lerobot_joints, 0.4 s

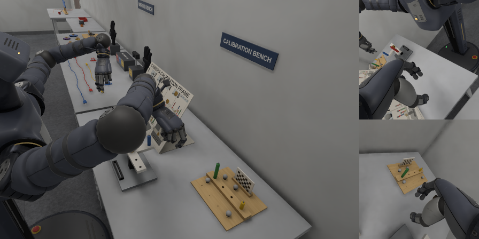R joints 134 32 -118 108 93 -99 124, 506 -202 176, 2 1 -100, 50 -87 0, 39, tips 15 19 125, 24 73 126, 7 74 125, -10 40 65, -22 39 59. L joints 110 75 -89 101 137 -101 -73, 386 328 171, 0 0 -100, 35 94 0, 46, tips 15 -16 125, 24 -77 125, 6 -77 125, -10 -41 66, -21 -39 60. Torso joints 541. Base. Camera 191 -737 683, 44 70 -55, 87 -49 8
{"right_j1.pos": 134.5, "right_j2.pos": 32.1, "right_j3.pos": -118.0, "right_j4.pos": 107.7, "right_j5.pos": 93.4, "right_j6.pos": -99.2, "right_j7.pos": 123.8, "right_grip.pos": 41, "right_thumb_x.pos": 14.9, "right_thumb_y.pos": 19.4, "right_thumb_z.pos": 124.5, "right_index_x.pos": 24.2, "right_index_y.pos": 73.5, "right_index_z.pos": 125.6, "right_middle_x.pos": 6.7, "right_middle_y.pos": 73.5, "right_middle_z.pos": 124.9, "right_ring_x.pos": -9.5, "right_ring_y.pos": 40.5, "right_ring_z.pos": 64.9, "right_little_x.pos": -21.6, "right_little_y.pos": 38.9, "right_little_z.pos": 59.1, "left_j1.pos": 110.4, "left_j2.pos": 74.9, "left_j3.pos": -88.5, "left_j4.pos": 100.6, "left_j5.pos": 137.3, "left_j6.pos": -101.4, "left_j7.pos": -72.7, "left_grip.pos": 48, "left_thumb_x.pos": 14.6, "left_thumb_y.pos": -16.3, "left_thumb_z.pos": 124.7, "left_index_x.pos": 24.0, "left_index_y.pos": -77.4, "left_index_z.pos": 125.1, "left_middle_x.pos": 6.4, "left_middle_y.pos": -77.2, "left_middle_z.pos": 125.3, "left_ring_x.pos": -10.0, "left_ring_y.pos": -40.5, "left_ring_z.pos": 66.1, "left_little_x.pos": -21.1, "left_little_y.pos": -39.3, "left_little_z.pos": 59.6, "t1.pos": 540.7, "forward.pos": 0.0, "left.pos": 0.0, "turn_left.pos": 0.0}

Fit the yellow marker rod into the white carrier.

{"right_j1.pos": 131.5, "right_j2.pos": 40.7, "right_j3.pos": -123.8, "right_j4.pos": 101.2, "right_j5.pos": 83.9, "right_j6.pos": -93.6, "right_j7.pos": 110.8, "right_grip.pos": 41, "right_thumb_x.pos": 15.2, "right_thumb_y.pos": 19.3, "right_thumb_z.pos": 124.5, "right_index_x.pos": 23.9, "right_index_y.pos": 73.9, "right_index_z.pos": 124.8, "right_middle_x.pos": 6.7, "right_middle_y.pos": 73.6, "right_middle_z.pos": 124.9, "right_ring_x.pos": -9.5, "right_ring_y.pos": 40.5, "right_ring_z.pos": 65.8, "right_little_x.pos": -21.5, "right_little_y.pos": 38.9, "right_little_z.pos": 59.4, "left_j1.pos": 110.4, "left_j2.pos": 74.9, "left_j3.pos": -88.5, "left_j4.pos": 100.6, "left_j5.pos": 137.3, "left_j6.pos": -101.4, "left_j7.pos": -72.7, "left_grip.pos": 48, "left_thumb_x.pos": 14.6, "left_thumb_y.pos": -16.3, "left_thumb_z.pos": 124.8, "left_index_x.pos": 24.0, "left_index_y.pos": -77.5, "left_index_z.pos": 125.1, "left_middle_x.pos": 6.4, "left_middle_y.pos": -77.1, "left_middle_z.pos": 124.9, "left_ring_x.pos": -10.1, "left_ring_y.pos": -40.8, "left_ring_z.pos": 66.0, "left_little_x.pos": -21.4, "left_little_y.pos": -39.3, "left_little_z.pos": 58.9, "t1.pos": 540.7, "forward.pos": 0.0, "left.pos": 0.0, "turn_left.pos": 0.0}
